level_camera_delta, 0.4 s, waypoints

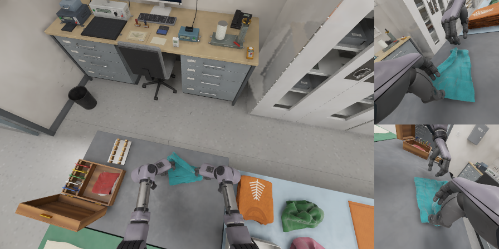R 87 939 77, -17 98 -12, -89 -10 45, 35, tips 15 22 124, 23 72 125, 5 72 125, -11 40 66, -27 38 59. L -110 945 107, 18 98 -11, -76 7 -65, 35, tips 15 -22 124, 23 -72 125, 5 -72 125, -11 -40 66, -27 -37 59. Base. Camera 1819, 0 91 41, 100 0 0

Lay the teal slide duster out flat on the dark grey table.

R483535486504465491501t500500500i500500500r500501500l500500500 L524533441503502504501t500500500i500500500m500499500r500499499l500500500 B500500500
